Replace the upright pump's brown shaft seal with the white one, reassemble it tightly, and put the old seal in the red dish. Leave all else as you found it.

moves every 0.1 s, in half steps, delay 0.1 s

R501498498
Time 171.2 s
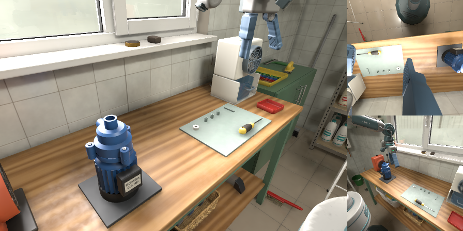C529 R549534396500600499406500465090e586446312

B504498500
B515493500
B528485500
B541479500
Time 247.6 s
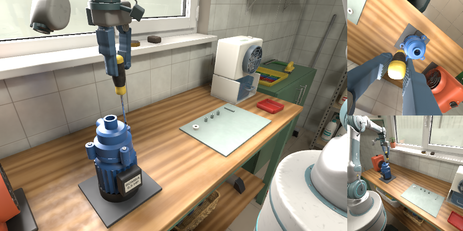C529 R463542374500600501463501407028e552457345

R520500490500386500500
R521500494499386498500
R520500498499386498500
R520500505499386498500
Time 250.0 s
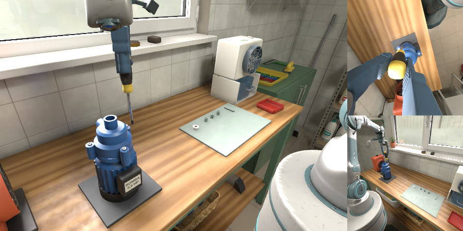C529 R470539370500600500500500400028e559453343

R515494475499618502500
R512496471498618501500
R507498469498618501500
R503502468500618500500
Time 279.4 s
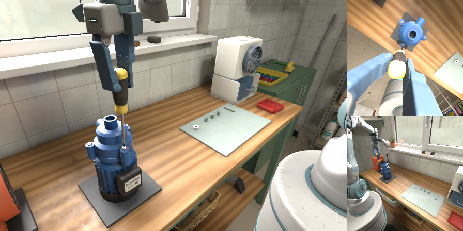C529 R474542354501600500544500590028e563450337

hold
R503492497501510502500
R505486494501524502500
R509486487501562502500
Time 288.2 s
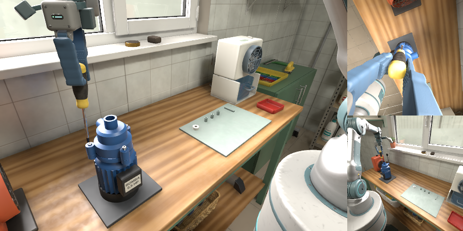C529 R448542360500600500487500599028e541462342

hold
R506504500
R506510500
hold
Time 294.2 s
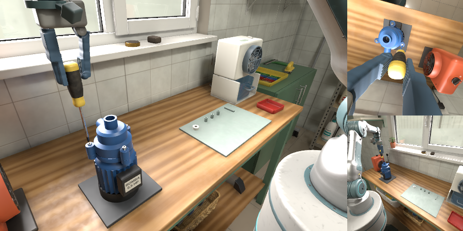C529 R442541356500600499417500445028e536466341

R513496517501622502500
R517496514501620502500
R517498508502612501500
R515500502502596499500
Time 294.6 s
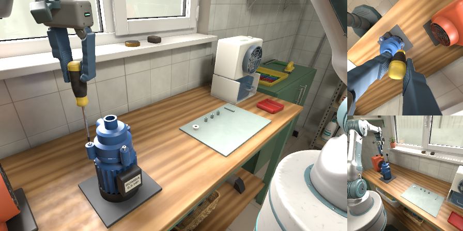C529 R444541360500600499404500529028e537465342

R510498497500558500500
R506496498500522500500
hold
hold
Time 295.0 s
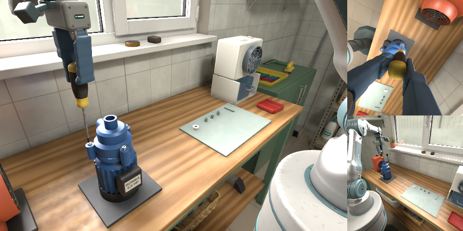C529 R445542360500600500421500561028e539464342

R504504499
R504508499500498500500
R499506498500484500500
R494502495500464500500
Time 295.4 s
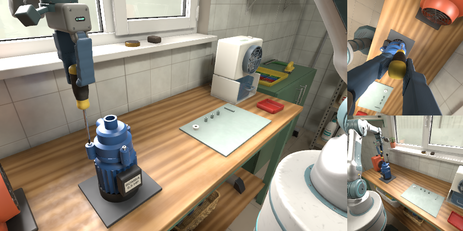C529 R445543360500600500420500559028e538464342

R489500491500430500500
R487500485501398502500
R490500480501382502500
R493500477499380502500
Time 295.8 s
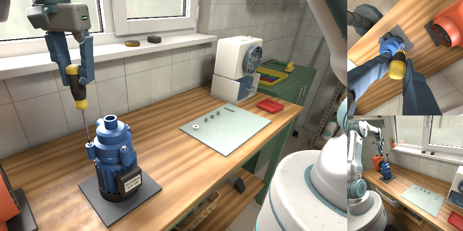C529 R443543358501600500400501507028e536466342

R500500477499380502500
R504500478498380501500
R508500479498380501500
R513500480498380501500
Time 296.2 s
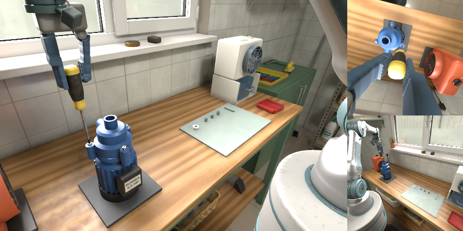C529 R443543354501600501430501429028e536466340

R516500483498380499500
R519500486498380499500
R522500491499380498500
R524500495499380498500
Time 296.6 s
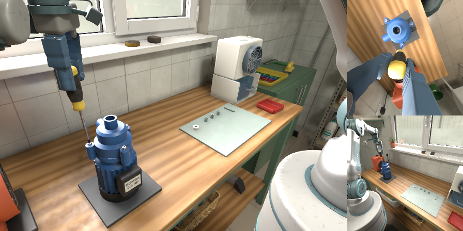C529 R445543351499600500509501400028e539464338

R525500501499380498500
R523500506501382496500
R521500508503382497500
R520500513503380497500
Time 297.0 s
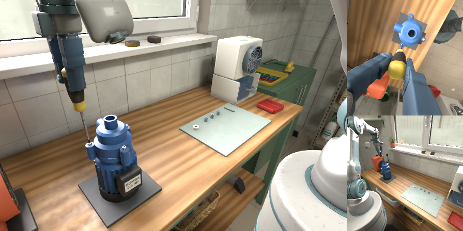C529 R450543352499600499588500452028e543461339

R515500516504380499500
R512500519504382499500
R506500521504382501500
R502500520504382501500
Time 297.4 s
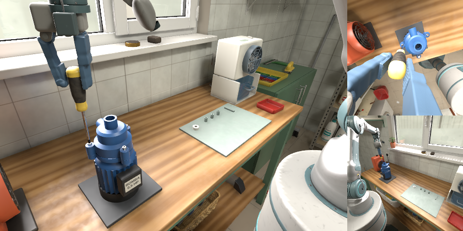C529 R452543355500600498597500525028e544460340

R499500517504380501500
R495500512504388501500
R497500505504430501500
R500500500502474501500
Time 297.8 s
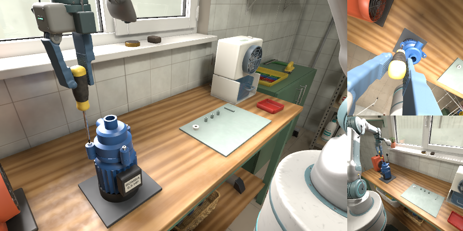C529 R451543358501600499546500589028e543461341

hold
R502500499501500502500
hold
R502498499501502502500
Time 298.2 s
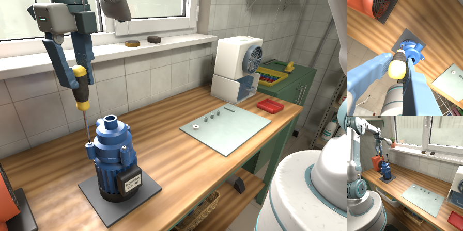C529 R451543358501600499544500590028e543461341

R501492498501510502500
R505486494501526502500
R507486488501564502500
R512490478501600502500
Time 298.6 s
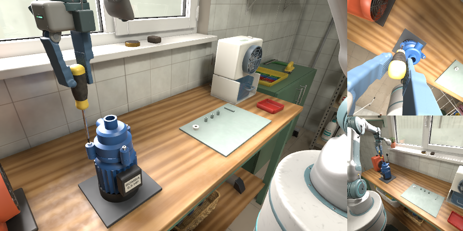C529 R451542358500600500555500583028e543461341

R507494475500618500500
R501496477498622501500
R494498481498622501500
R491498482498624501500
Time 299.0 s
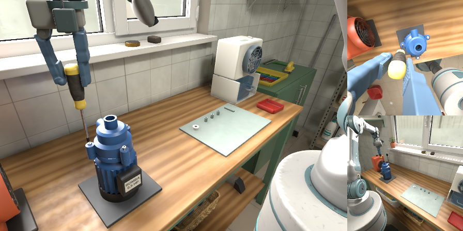C529 R451541353500600500600500502028e544460339

R485496486498624501500
R482496489498622501500
R484496494498622501500
R483498499499624502500
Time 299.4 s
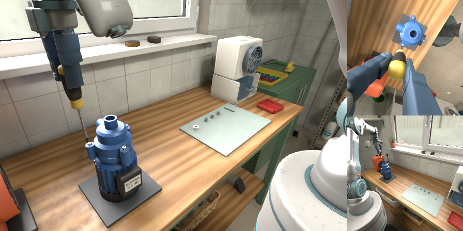C529 R447541351501600500564499423028e540462338

R485498505499624502500
R486496508499622502500
R487496512499622502500
R489496514501624502500
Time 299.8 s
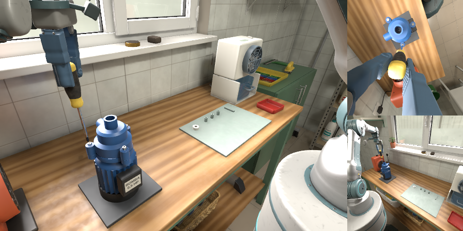C529 R444541352501600499492499400028e538464339

R494496516501624502500
R499498519501622502500
R504496520501622502500
R508496519501624502500
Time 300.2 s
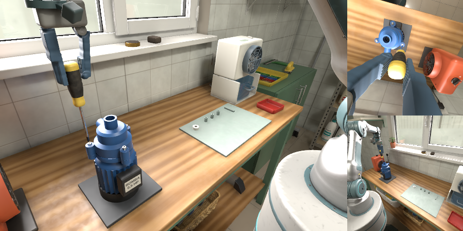C529 R442541357500600499411500454028e536466341

R511496517501624502500
R517496514501620502500
R517498508501610502500
R515500502502596499500
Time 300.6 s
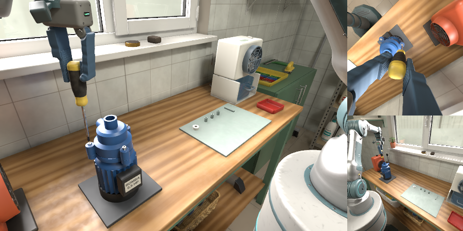C529 R444541360499600499404500529028e537465342

R510498499502558499500
R506498498500522500500
hold
hold
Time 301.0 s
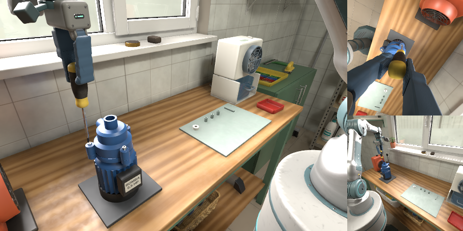C529 R445542360500600500420500561028e539464342

R504502501500500500500
R504508501500498500500
R499506498500484500500
R494502493500464500500
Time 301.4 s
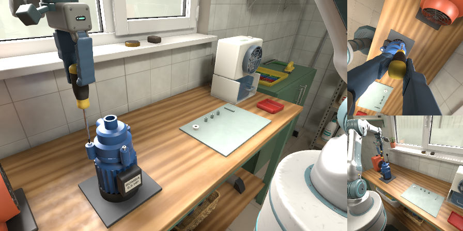C529 R445543360500600499419500559028e539464342

R488500489502430499500
R487500483501398502500
R488500481499382502500
R494500479499380502500
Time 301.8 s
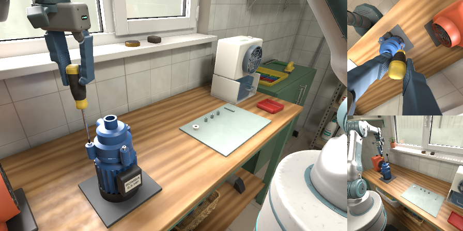C529 R443543358501600501400501507028e536466342

R500498477499380502500
R504498478499380502500
R508498479498380501500
R513498480498380499500
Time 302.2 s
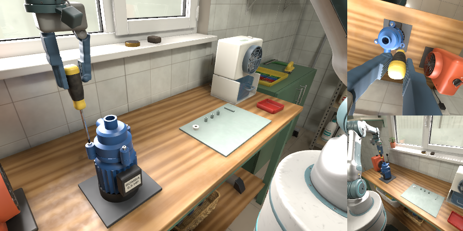C529 R443543354500600501430501429028e536466340

R516498483498380499500
R519498486498380499500
R522498491498382499500
R524498495499382498500
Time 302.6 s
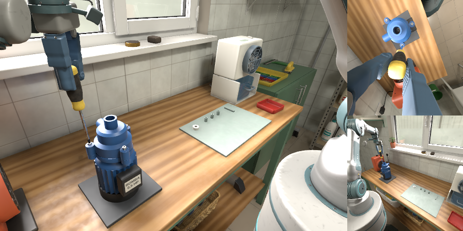C529 R445543351499600500510500400028e539464338

R525500501501382498500
R522500504501380498500
R522500510503380497500
R519500513503382497500
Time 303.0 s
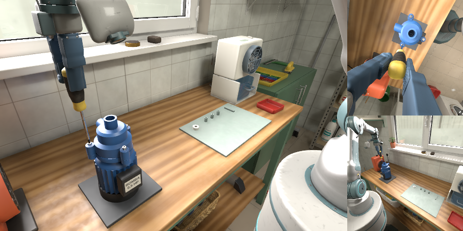C529 R449543352499600499582500443028e543461338

R515500516503382497500
R512500519504382499500
R508500521504380501500
R502500520504380501500
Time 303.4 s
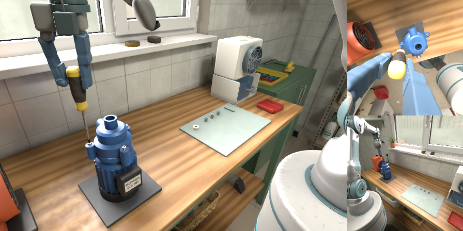C529 R452543355500600498597501525028e544460340

R496500516504382501500
R493500512504390501500
R495500506505428503500
R498500501503472503500
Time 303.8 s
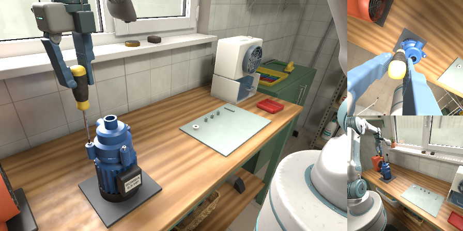C529 R451543358501600499545500589028e543461341

hold
R502500499
R502498499501502502500
R501492498501510502500
R503486495501526502500
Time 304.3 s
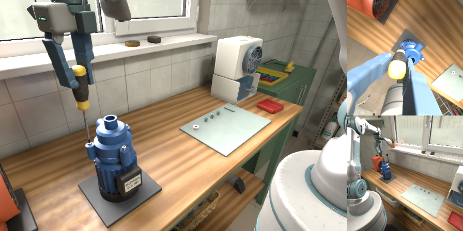C529 R451543358501600500544500590028e543461341

R507486488501564502500
R513490480501600502500
R509494474498618501500
R501496477498622501500
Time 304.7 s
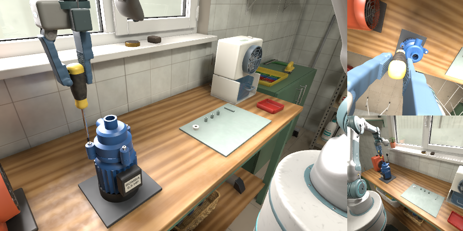C529 R451541356500600500577500563028e545460340

R492498481498624499500
R489498483498624501500
R487498485498622501500
R486496487498622501500
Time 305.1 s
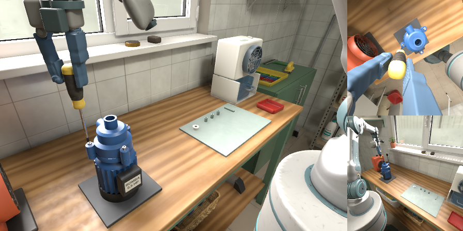C529 R450541352500600500598500479028e543461338

R484496494498622501500
R481496499499624502500
R483498505499624502500
R486496508499622502500
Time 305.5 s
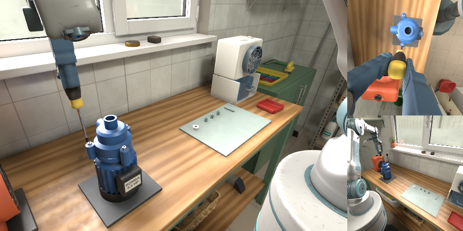C529 R445541351501600500535500406028e539464339

R487496512501622502500
R489496514501624502500
R494496516501624502500
R499498519501622502500
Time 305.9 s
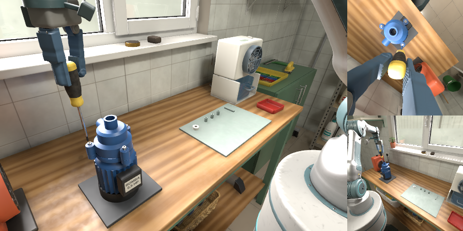C529 R442541354501600500449500414028e536466340

R504496520501622502500
R508496519501624502500
R513496517501624502500
R517496514501620502500
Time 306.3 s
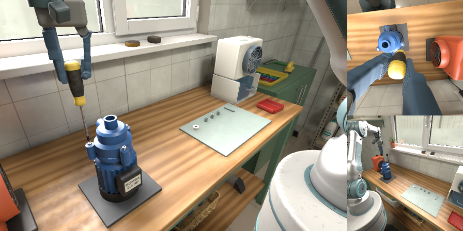C529 R442541358500600499403500475028e536466342

R517498508501612502500
R515500502502596499500
R510498499502558499500
hold
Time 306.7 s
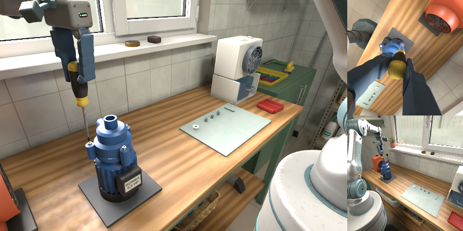C529 R445541360500600500415500553028e538464342

R504496499500502500500
hold
R504498499500502500500
R504504499
